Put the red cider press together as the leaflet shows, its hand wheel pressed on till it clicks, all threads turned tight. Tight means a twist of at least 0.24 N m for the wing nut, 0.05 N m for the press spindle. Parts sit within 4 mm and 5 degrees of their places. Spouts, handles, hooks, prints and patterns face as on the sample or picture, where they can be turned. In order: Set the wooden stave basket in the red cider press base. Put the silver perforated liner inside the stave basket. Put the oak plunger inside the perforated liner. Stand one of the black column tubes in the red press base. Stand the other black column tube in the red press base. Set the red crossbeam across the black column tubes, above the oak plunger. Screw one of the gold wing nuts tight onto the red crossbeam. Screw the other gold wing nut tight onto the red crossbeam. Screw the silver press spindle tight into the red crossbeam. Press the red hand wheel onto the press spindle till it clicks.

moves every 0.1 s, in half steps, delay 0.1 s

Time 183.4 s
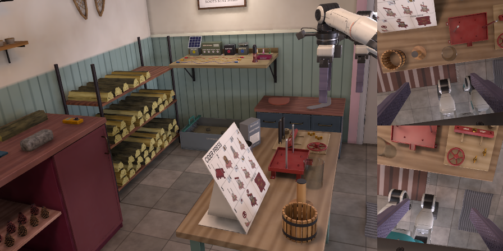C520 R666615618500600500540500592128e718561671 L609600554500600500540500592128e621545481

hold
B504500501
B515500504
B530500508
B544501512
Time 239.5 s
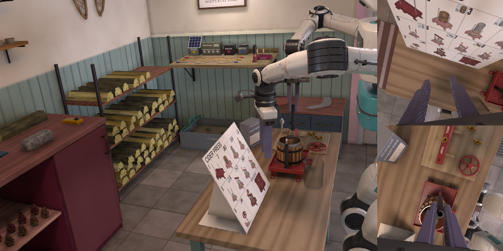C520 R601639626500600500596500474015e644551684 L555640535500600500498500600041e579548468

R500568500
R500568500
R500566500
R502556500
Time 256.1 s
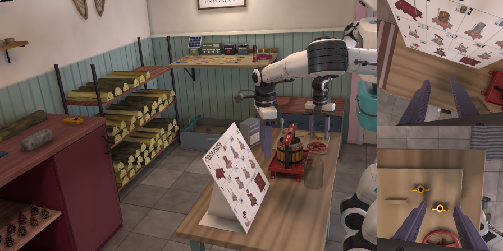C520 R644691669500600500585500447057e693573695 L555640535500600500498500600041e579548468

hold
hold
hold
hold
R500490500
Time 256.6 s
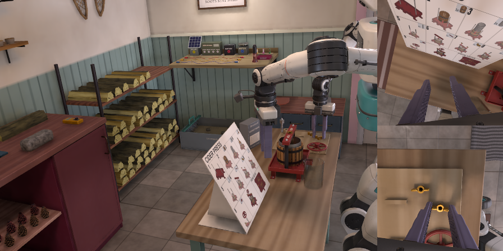C520 R644691669500600500585500447035e693573695 L555640535500600500498500600041e579548468

R498476498500498500500
R495456495500494500500
R492438490500486500500
R484432478500476500500
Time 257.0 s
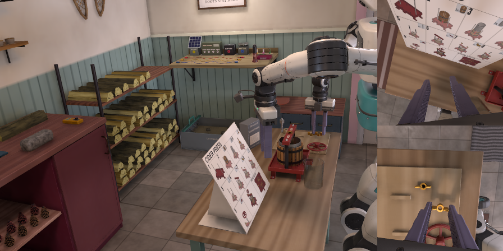C520 R644686669500600500586500449035e696572695 L555640535500600500498500600041e579548468

R474436466500468500500
R464444454500464498500
R458450445498464498500
R455452438498464500500
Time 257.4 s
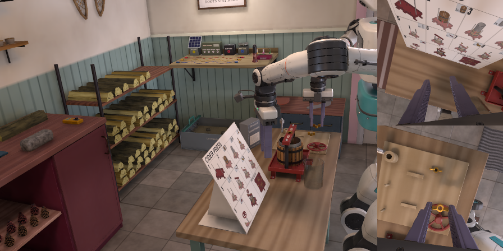C520 R637671660500600500596500473035e696570695 L555640535500600500498500600041e579548468

R453454438500464500500
R454454436500464500500
R452454435500464500500
R451454437498462500500
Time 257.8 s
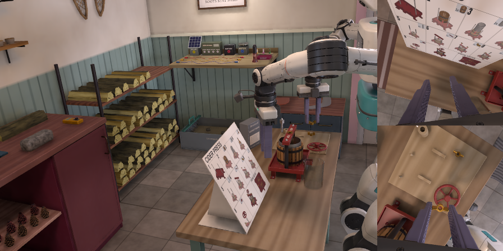C520 R627661647500600501600500500035e680569696 L555640535500600500498500600041e579548468

R451456437498462500500e411478486
R452458435500464500500
R452458435500464502500
R450464433498464502500
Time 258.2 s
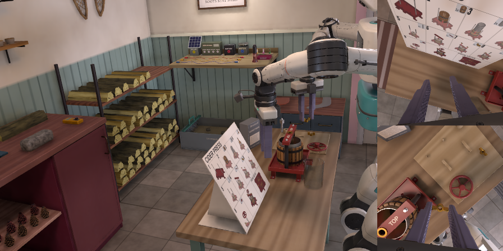C520 R618652634501600501597499524035e661566693 L555640535500600500498500600041e579548468

R448470432498464500500
R447480430500464500500
R447488428500464502500
R447494428500464502500
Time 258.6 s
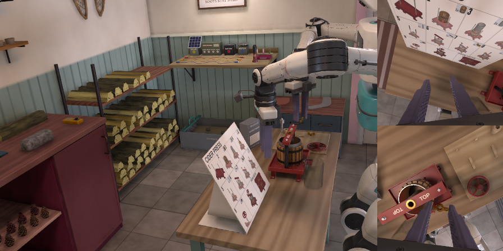C520 R606645618501600501585499553035e642563684 L555640535500600500498500600041e579548468

R445498428498464500500e429496439
R445500428498464500500
R447502430500464502500
R452506435500464502500
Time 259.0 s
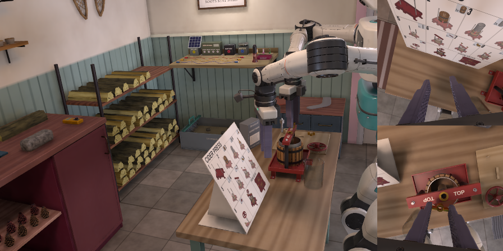C520 R594645602501600500567499574035e626562670 L555640535500600500498500600041e578547468

R459508443498468502500
R469508459498476502500
R480508476500480502500
R492504490500466502500
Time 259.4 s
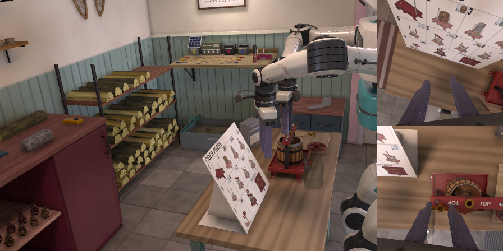C520 R586646591501600500550500587035e617564659 L555640535500600500498500600041e578547468

R498502498500448500500
R500500500500428500500
R500500500500414500500
R500500502500408500500
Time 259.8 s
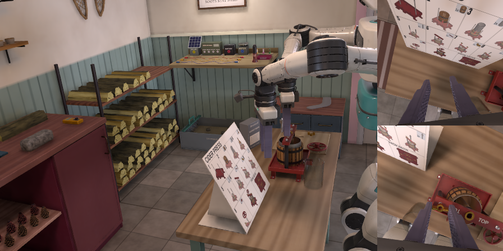C520 R585647590500600500516500599035e616565657 L555640535500600500498500600041e578547468

R500500502500408500500
R500500500500420500500
R500500500500436500500
R500500500500464500500
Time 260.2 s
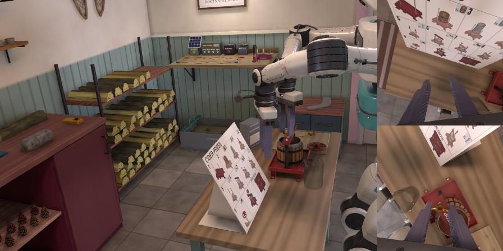C520 R585647590500600500447500585035e616565657 L555640535500600500498500600041e578547468

R500500500500488500500
hold
hold
R500506500
R500512500
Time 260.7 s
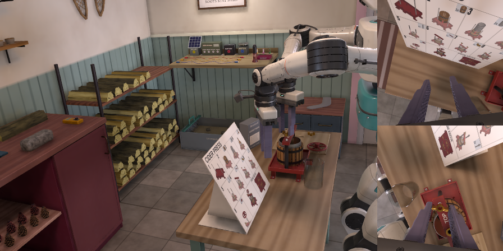C520 R585647590500600500439500579035e616565657 L555640535500600500498500600041e578547468

R500516500
R500516500
R500516500
R500512500
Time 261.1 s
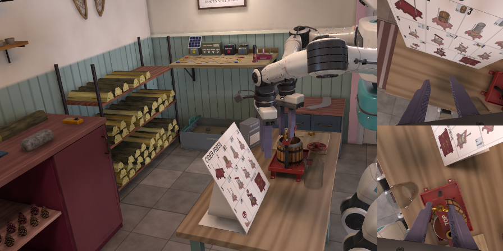C520 R585650590500600500439500579035e616567657 L555640535500600500498500600041e578547468

R498506500
R498506500
hold
hold
R498506502502544500500
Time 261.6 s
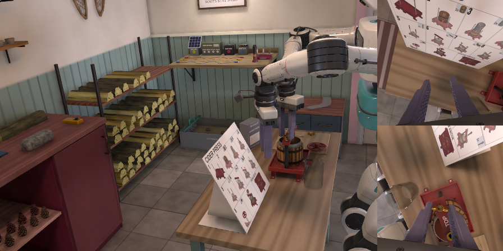C520 R586651590500600500439501579035e616567657 L555640535500600500498500600041e578547468

R498506502502590500500e498500498
R498506502502610500500
R498506502502604500500
R498502502502566500500
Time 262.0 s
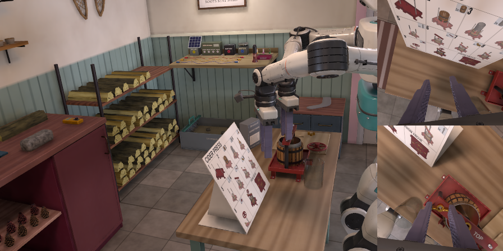C520 R586651590500600499496501600035e616567657 L555640535500600500498500600041e579548468

R498496502
hold
hold
R498498502
R498500500502500500511
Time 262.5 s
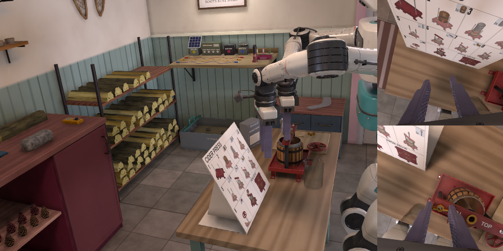C520 R586651590500600499515501599035e616568657 L555640535500600500498500600041e579548468

hold
hold
hold
hold
hold
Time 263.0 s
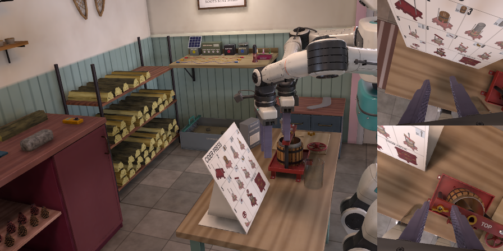C520 R585651590500600500515500599046e616568657 L555640535500600500498500600041e579548468

R504500501
R516500501
R526500501
R521500506
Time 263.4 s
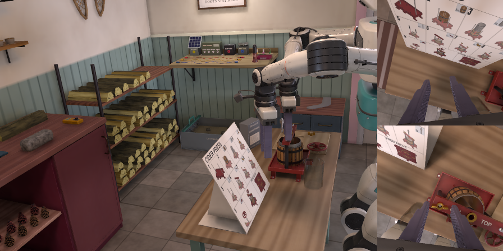C520 R587651590500600500515500599046e616568657 L555640535500600500498500600041e579548468

R507500514
R485502515
R467502512
R458500514
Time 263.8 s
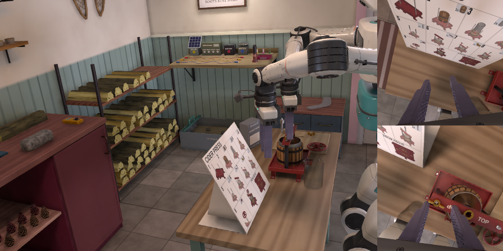C520 R588651592500600500515500599046e618568660 L555640535500600500498500600041e579548468

R460500514
R477500524
R491500533
R507500536
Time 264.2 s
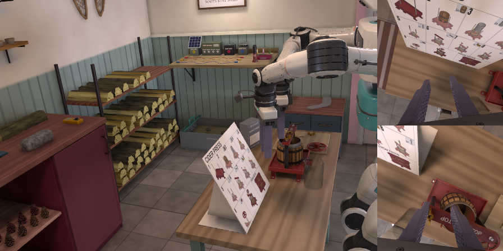C520 R581651596500600500515500599046e618568660 L555640535500600500498500600041e579548468

R520500533
R533502519
R540500502
R542500492
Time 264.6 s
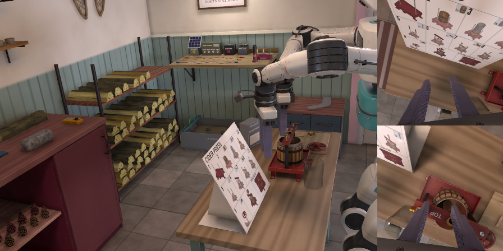C520 R584651602500600500515500599046e622567665 L555640535500600500498500600041e579548468

R540500484500500498500e498490500
R524502474e490492488
R507500465e484502478
R491500464
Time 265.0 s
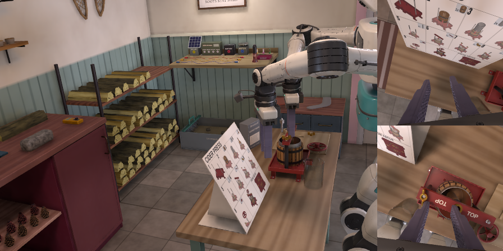C520 R592651598500600501516500599045e621566665 L555640535500600500498500600041e579548468

R479500465
R467500481
R460500498
R457500510
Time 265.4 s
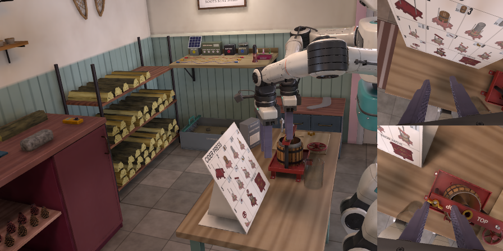C520 R587651593501600501515499599046e617567659 L555640535500600500498500600041e579548468

R462502517
R478502528
R492500537
R509500536
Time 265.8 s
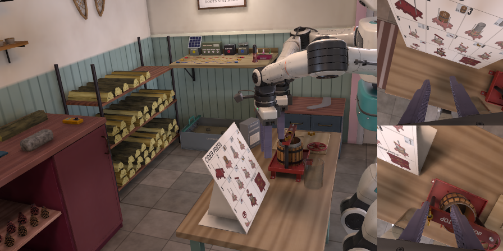C520 R581652597501600500515500599046e618568660 L555640535500600500498500600041e579548468

R522500531
R536500515
R541500500
R543500490
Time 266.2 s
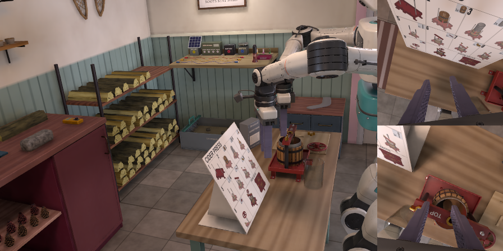C520 R586651602500600500516500599046e622567665 L555640535500600500498500600041e579548468

R538500483
R522500472
R506500462
R489500463
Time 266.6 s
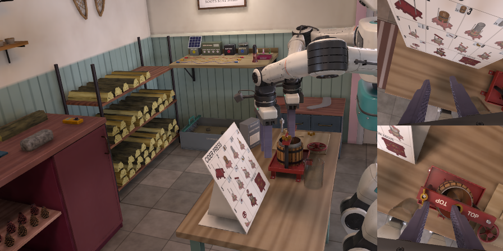C520 R592651598500600501516499599045e621567665 L555640536500600500498500600041e579548468

R476500469
R464500485
R459500500
R457500512
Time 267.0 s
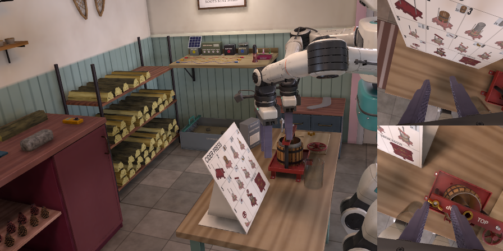C520 R587652593501600500515499599046e617568659 L555640535500600500498500600041e579548468

R463502519
R480502529
R494500538
R511500535
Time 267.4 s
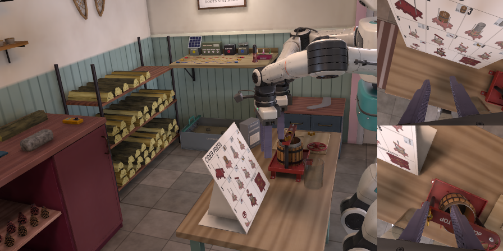C520 R581652596501600500515500599046e618569660 L555640535500600500498500600041e579548468

R525500529
R536500513
R541500498e509488514
R543500488e505490507
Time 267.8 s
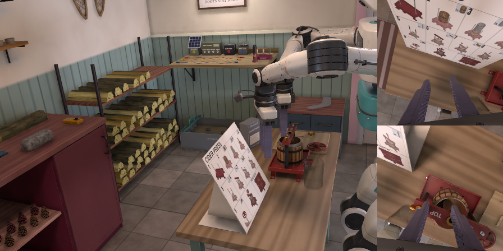C520 R585652602500600500516500599046e622568666 L555640535500600500498500600041e579548468

R537500481
R520500471
R503502464
R487500465
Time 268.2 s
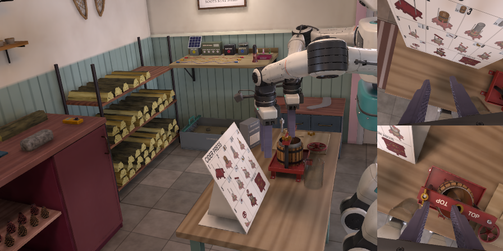C520 R592652598500600500516500599045e621567665 L555640536500600500498500600041e579548468

R477500471
R481500484
hold
hold
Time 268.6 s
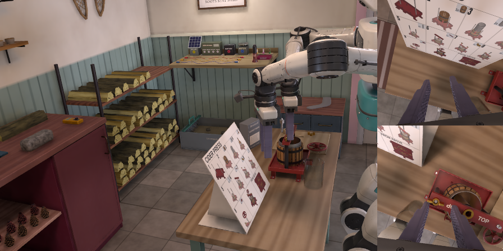C520 R589652592501600500515499599046e618568660 L555640535500600500498500600041e579548468

hold
R479498504
R462498505
R475498493
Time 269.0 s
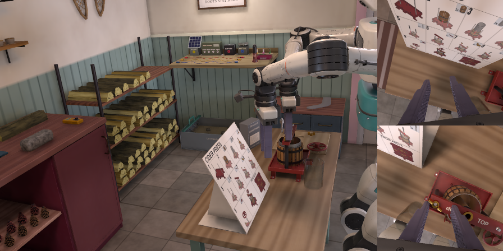C520 R586652593501600500515500599046e617568659 L555640535500600500498500600041e579548468

R502500482
R509500486
hold
hold
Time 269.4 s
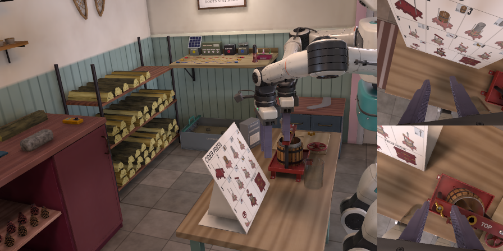C520 R585652590500600500516500599046e616568657 L555640535500600500498500600041e579548468

R500500500500500500460
R500500500500500500460
R500500500500500500460
hold
R500500500500500500463
hold
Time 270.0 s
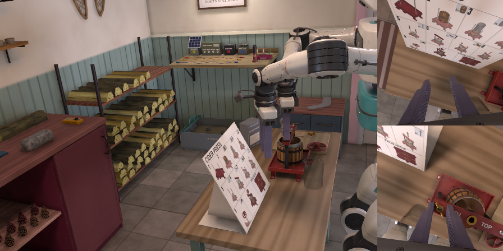C520 R585652590500600500515500599016e616568657 L555640535500600500498500600041e579548468

hold
hold
R500500500500504500500
R500500500500528500500
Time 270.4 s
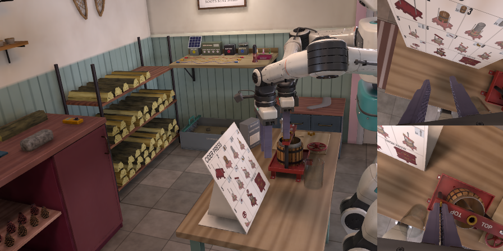C520 R585652590500600500516500599004e616568657 L555640535500600500498500600041e579548468

R500500500500556500500
R500500500500580500500
R500500500500596500500
R500500500500602500500
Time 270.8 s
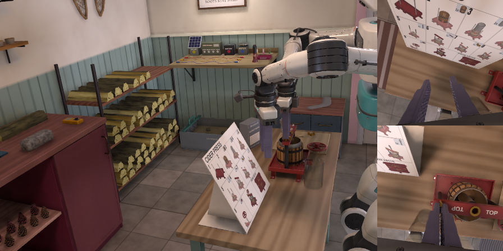C520 R585652590500600500543500590004e616569657 L555640535500600500498500600041e579548468

R500500500500604500500
R500500500500604500500
R500500500500604500500e500498500
R500500500500604500500
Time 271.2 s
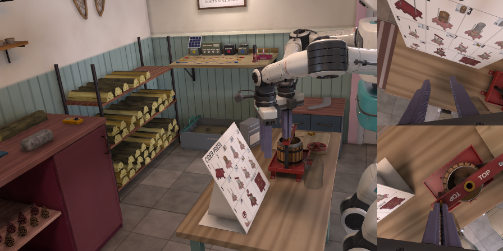C520 R585652590500600500596500526004e616570657 L555640535500600500498500600041e579548468

R500500500502604500500
R498500500502604500500
R498500500500604500500
R498500500500604500500
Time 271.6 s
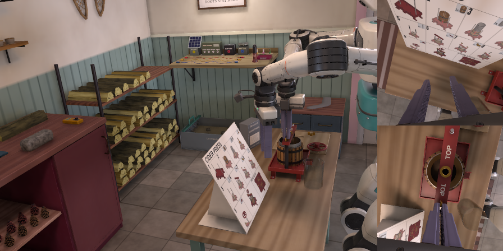C520 R586652590500600500587500451004e617571658 L555640535500600500498500600041e579548468

R498500500500604500500
R498500500500604500500
R498500500500604498500e498500498
R498500500500604498500
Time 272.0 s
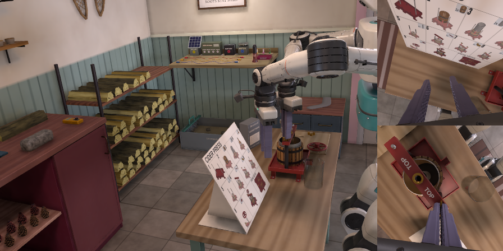C520 R586652590500600500528500404004e617572658 L555640535500600500498500600041e579548468

R498500502500604498500
R498500502500606498500
R498500502500606498500
R498500502500606498500
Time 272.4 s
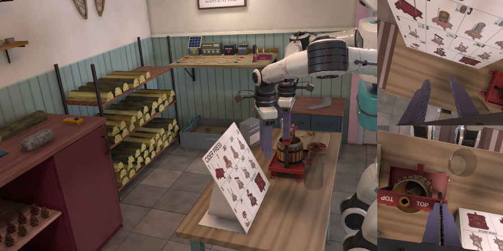C520 R586652590500600500453500412004e617573658 L555640535500600500498500600041e579548468

R498500502500606500500
R498500502500596500500
R498500502500578500500
R500500502500550500500
